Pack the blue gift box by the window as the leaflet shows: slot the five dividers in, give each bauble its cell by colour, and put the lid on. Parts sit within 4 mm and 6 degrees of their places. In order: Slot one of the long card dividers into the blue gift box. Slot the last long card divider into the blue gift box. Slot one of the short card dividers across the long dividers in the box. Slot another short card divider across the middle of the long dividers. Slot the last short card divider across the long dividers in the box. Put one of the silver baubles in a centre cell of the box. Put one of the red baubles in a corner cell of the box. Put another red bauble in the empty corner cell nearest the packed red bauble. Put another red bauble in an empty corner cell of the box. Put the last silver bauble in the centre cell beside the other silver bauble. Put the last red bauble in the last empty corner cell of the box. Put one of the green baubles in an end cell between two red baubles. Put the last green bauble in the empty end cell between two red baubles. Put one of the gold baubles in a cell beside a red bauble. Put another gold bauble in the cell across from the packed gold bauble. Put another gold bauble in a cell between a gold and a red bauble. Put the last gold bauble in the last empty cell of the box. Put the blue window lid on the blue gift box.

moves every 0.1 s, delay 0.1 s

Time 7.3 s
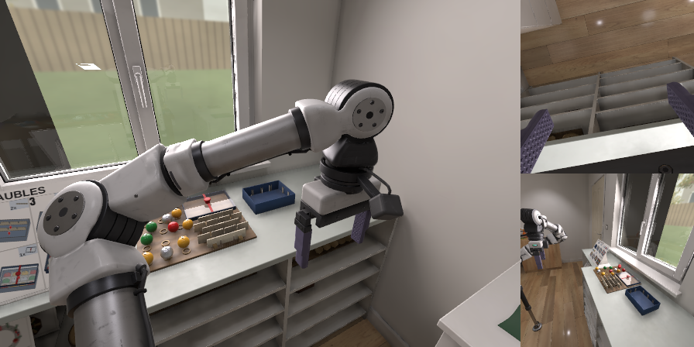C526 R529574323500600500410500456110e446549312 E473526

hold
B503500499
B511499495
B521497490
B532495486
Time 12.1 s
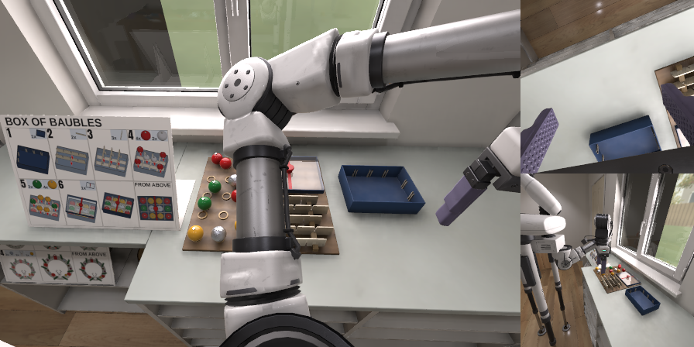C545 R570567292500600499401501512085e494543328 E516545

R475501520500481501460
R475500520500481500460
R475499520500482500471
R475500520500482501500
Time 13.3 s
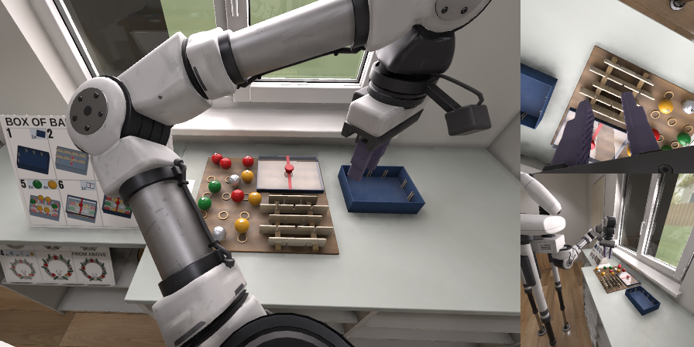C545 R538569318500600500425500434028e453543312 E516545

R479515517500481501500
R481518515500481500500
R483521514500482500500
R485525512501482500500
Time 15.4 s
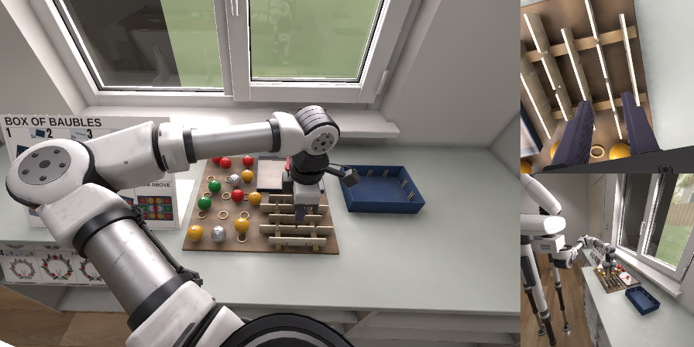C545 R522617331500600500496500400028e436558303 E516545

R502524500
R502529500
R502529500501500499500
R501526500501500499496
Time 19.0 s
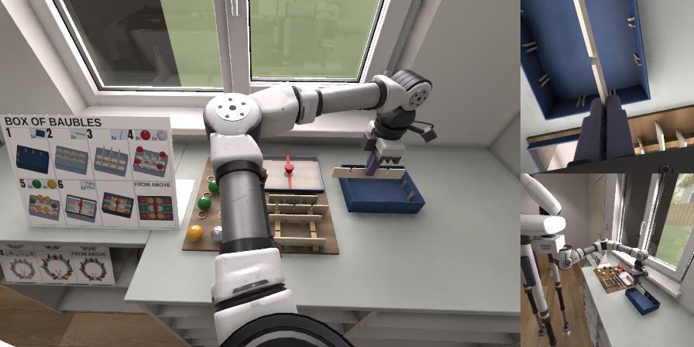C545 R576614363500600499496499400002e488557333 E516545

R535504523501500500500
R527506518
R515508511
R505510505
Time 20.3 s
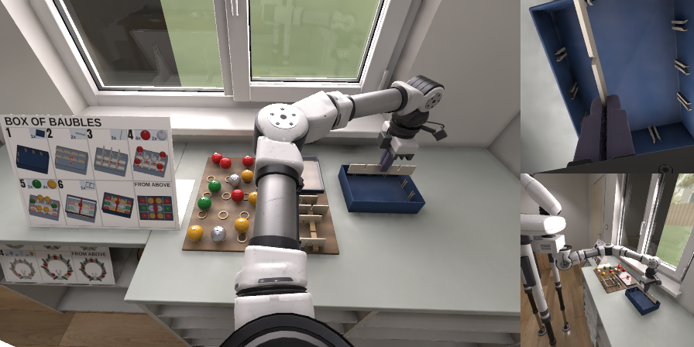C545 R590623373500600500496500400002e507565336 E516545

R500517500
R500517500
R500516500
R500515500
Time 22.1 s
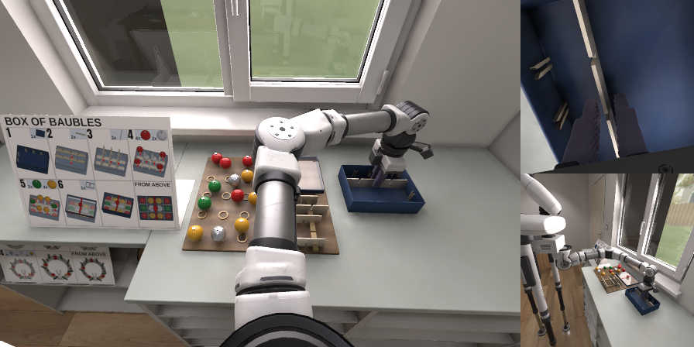C545 R590635373500600500496500400015e507570336 E516545

R494475498500500500513
R484465494
R471465489
R460474485
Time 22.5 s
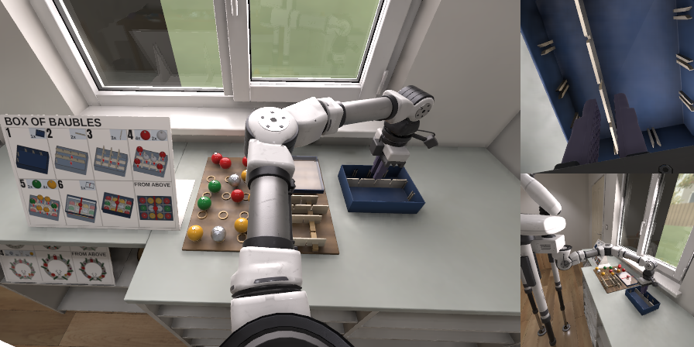C545 R583622370501600500496500400022e499563335 E516545

R453484482
R450491481
R449496480
R448499479
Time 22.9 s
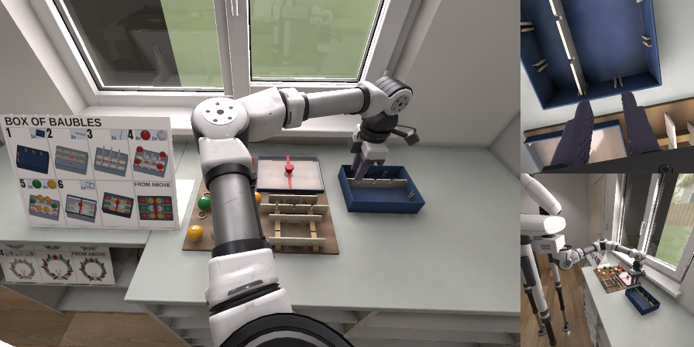C545 R565618364501600501496501400028e483559332 E516545

R448501479
R448501480
R449502480e451504473
R450504481
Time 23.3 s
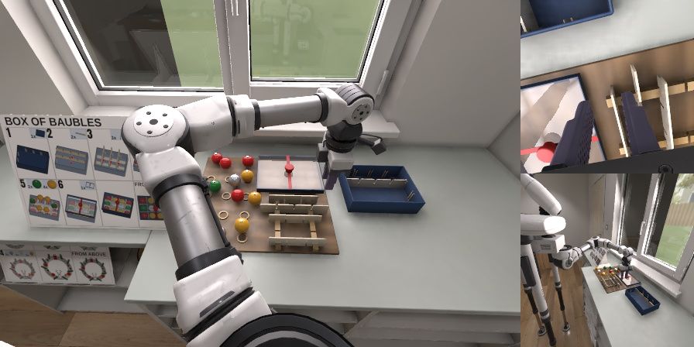C545 R540618354501600500496500400028e455558320 E516545

R455508483
R464512486
R477514491
R490513496
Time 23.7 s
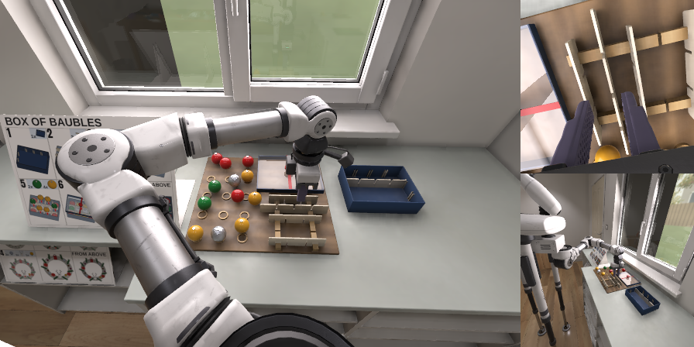C545 R524623348500600500496500400028e442561310 E516545

R497510499500499500500
hold
hold
hold
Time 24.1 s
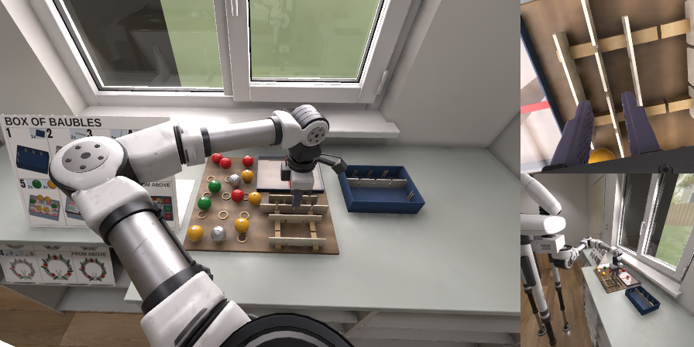C545 R523625348501600500497500400028e441562309 E516545

R501507500500500500496
R500514500
R500519500
R500520500
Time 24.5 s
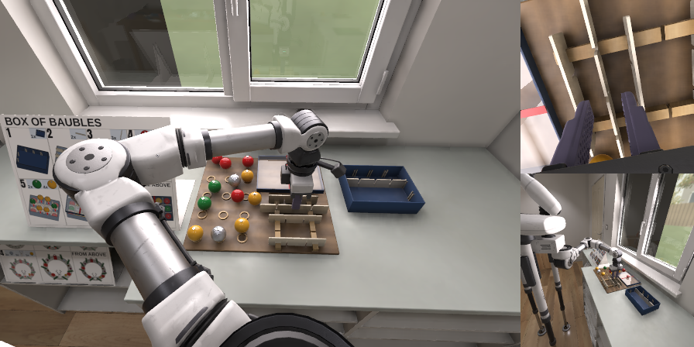C545 R523630348500600500497500400024e441564310 E516545

R500516500500500500496
R500511500
R500505500500500500496
R500502500
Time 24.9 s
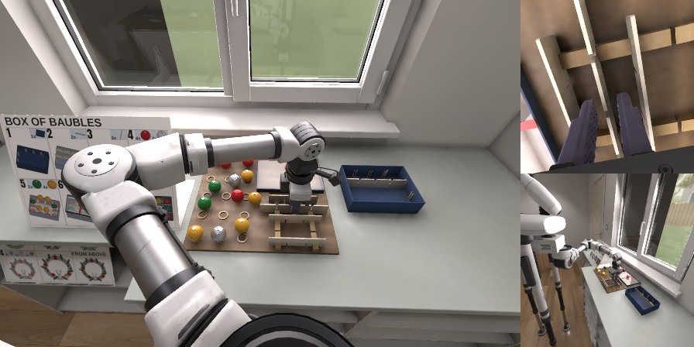C545 R523635348500600500497500400016e441567311 E516545

R500500500500500500496
R500500500
R500500500500500500497
hold
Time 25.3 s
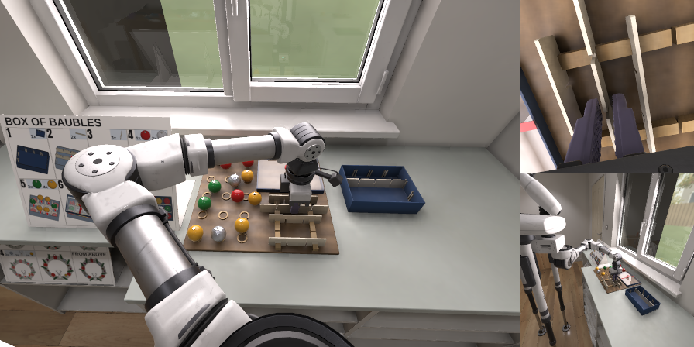C545 R523635348500600500497500400009e441567311 E516545

R500500500500500500497
hold
R500500500500500500497
hold
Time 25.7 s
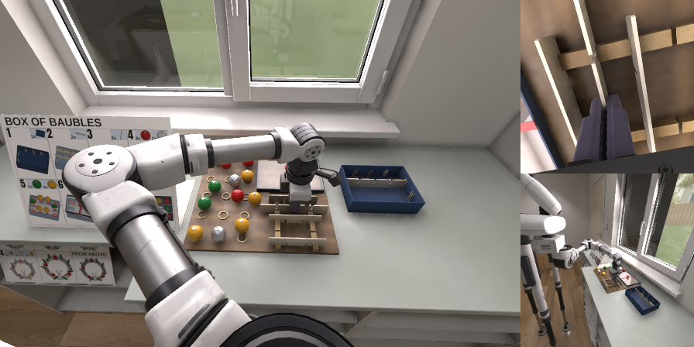C545 R523635348500600500497500400002e441567311 E516545

hold
R500491500500500500506
R501480500
R507468501
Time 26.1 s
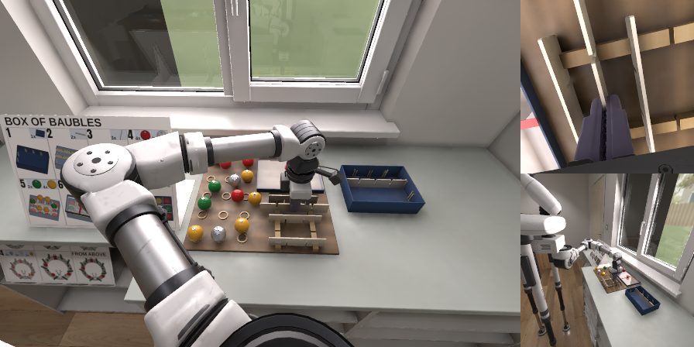C545 R524631348500600500497500400002e441565310 E516545

R517461503
R531465506
R542473509
R549483511
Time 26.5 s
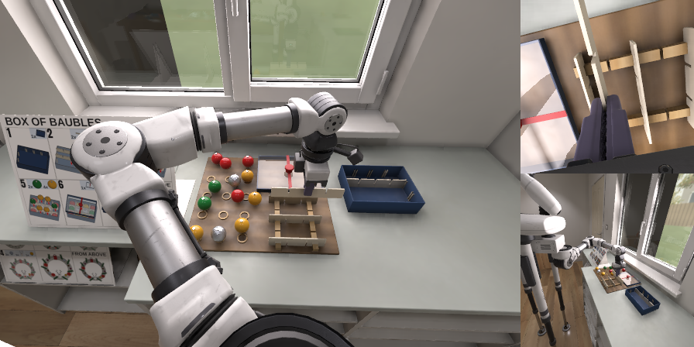C545 R536617350500600500497500400002e451557317 E516545

R552491511
R553496510
R553499511
R553501511
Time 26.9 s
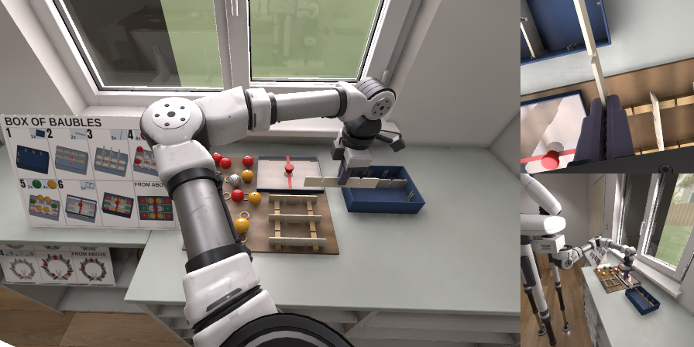C545 R559614354500600499497499400002e472556328 E516545

R553502511
R552503511
R549505510
R541509509
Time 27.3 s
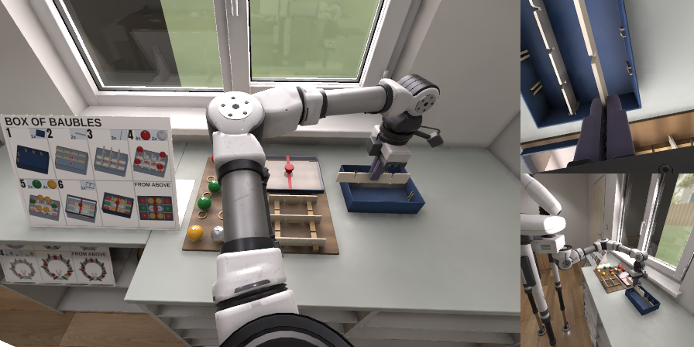C545 R581615359500600499497499400002e494558333 E516545

R530513507
R516514504
R506512501
R501506501
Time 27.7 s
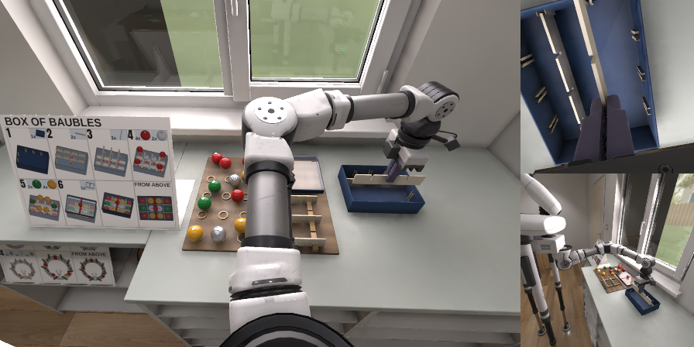C545 R590620361500600500497500400002e503561335 E516545

R500502500
hold
R499500500
hold
hold
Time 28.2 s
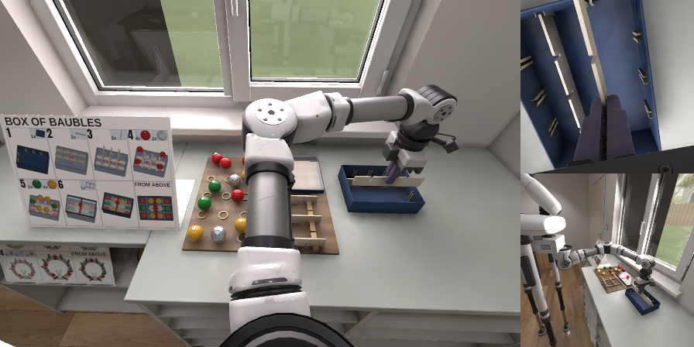C545 R590621361501600500497500400002e502561335 E516545

R499506500500501500500
R499513500
R499517500
R499517500
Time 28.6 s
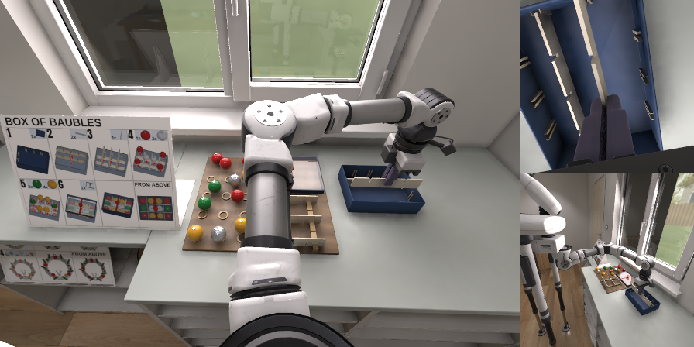C545 R589625361501600500496500400002e502563335 E516545

R500517500
R500517500
R500516500
R500514500
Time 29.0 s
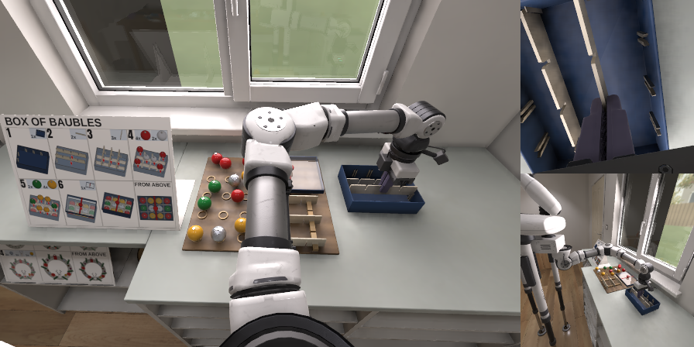C545 R589632361501600500496500400002e502567336 E516545

R500510500
R500507500
R500504500
hold
